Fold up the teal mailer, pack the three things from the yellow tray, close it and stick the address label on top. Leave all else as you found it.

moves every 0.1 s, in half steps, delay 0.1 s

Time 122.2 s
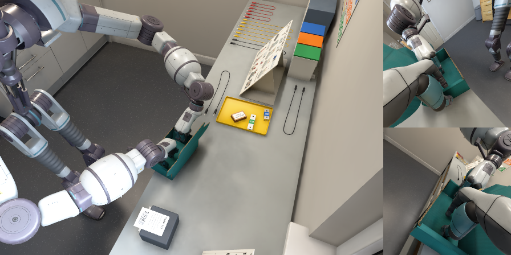C553 R466770411507600499551497586016t520533653i523583655m509554593e371690315 L484767440501600503556497583006t522461652i524422654m509446585e443694551

L504506502495500504500t502487496i502513496m500500499
L502504503494500502500t502486496i502515496m500500499
L504504505490500503500t502485496i502516495m500500498
L504502505488500504500
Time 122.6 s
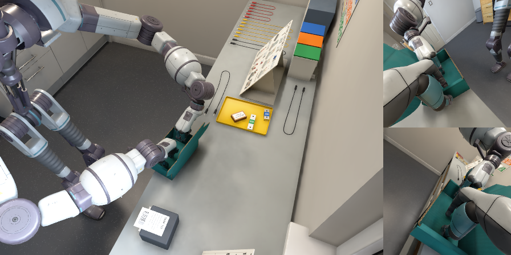C553 R466770411507600499551497586015t520533653i523583655m509554593e370690315 L485767441499600498556502583005t522460652i524423654m509445583e442694552

L504500505487500506500t502483495i503517494
L505500503485500507500t503483495i503519494m500500499e492502512
Rt511498501 L505500503484500505500t503482494
L505498503484500505500t503481494i504520493m500499499
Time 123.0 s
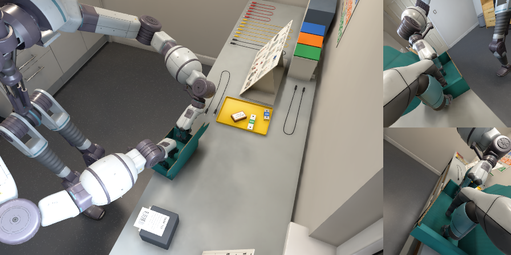C553 R466770411507600499551497586015t521533653i523583655m509554593e370691315 L485766441496599489556511582003t522458652i524423654m509445582e441695554

L502498503487498506500t503480493i504522492m500499499
L504498502488498504500
L504498502493500503500t502478493i503524491m500500498
hold
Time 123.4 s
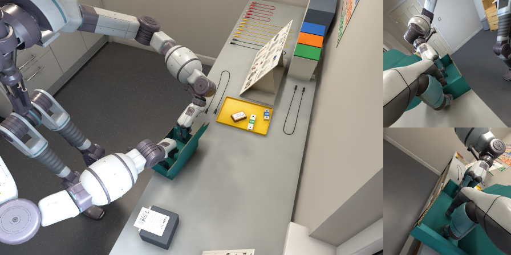C553 R466770411507600499551497586015t521533653i523583655m509554593e370690315 L485766441493598480555520581003t523458652i524424654m509444580e439697556

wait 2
R491532502
hold
Rt510498502 L503498500496500501500
L503496500493500503500
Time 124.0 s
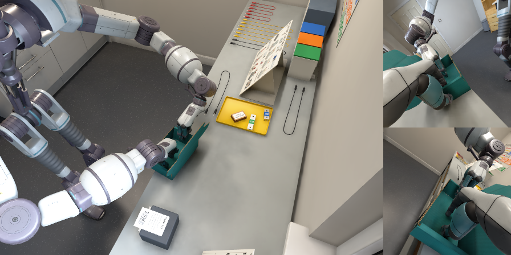C553 R466770411507600499551497586015t521533653i523583655m509554593e370690315 L485766441493598480555521581003t523458652i524424654m509444579e438697556

L503494500491498505500
Rt510497501 L503492500493498503500
L503494500491500502500
L504494499491500502500
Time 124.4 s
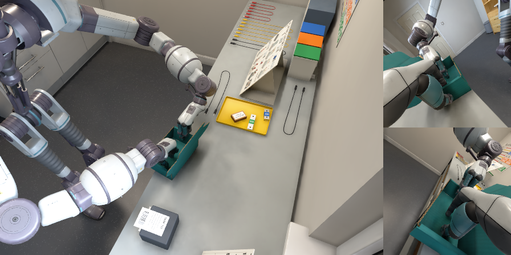C553 R466769411507600499551498586015t521533654i523583655m509554593e371690315 L485765441491596475554526580003t523458652i524425654m509444579e437698557

L504496499
Rt509497501 L504496499497500502500t503477491
hold
hold
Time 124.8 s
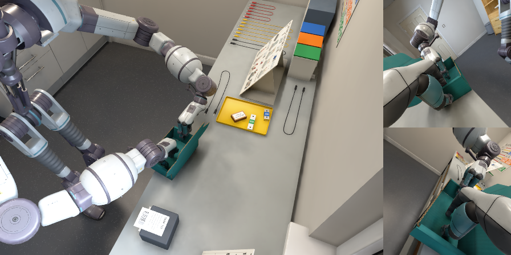C553 R466769411507600499551497586015t521533653i523583655m509554593e371690315 L485765441490595471554529579003t523458652i524425654m509444579e436699557

Lt502483494i503517494
L502498499502500499500t501494498i501506498
L502500496510500497500t500501500i500499500
R490532500i499500500 L501504492518500493500
L497510487524502491500i500498500
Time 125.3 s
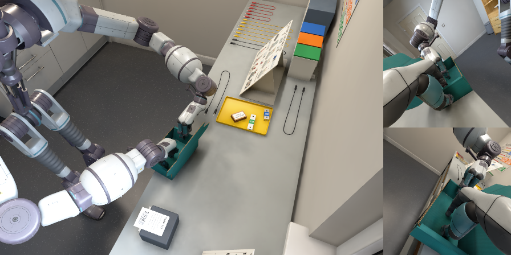C553 R466770411507600499551498586016t521533653i523583655m509554593e371690315 L485764441491596474554527580004t524459652i524425654m509444579e437698557

Rt509498501 L497516487527502492500t499500500
L497518487527502492500t499502500i499498500
L498516488525502493500i499497500
Rt509497501 L499512493516500495500t500500499
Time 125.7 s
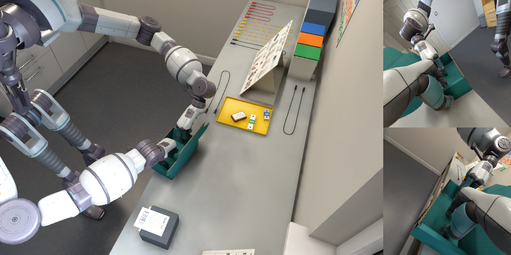C553 R466770411507600499551497586015t520533653i523583655m509554593e370690315 L485766440497599490556510582010t523463653i524421654m509444579e441696553

hold
hold
Lt498497500i500502500m499501514
Lt499487497i502512497m499501511
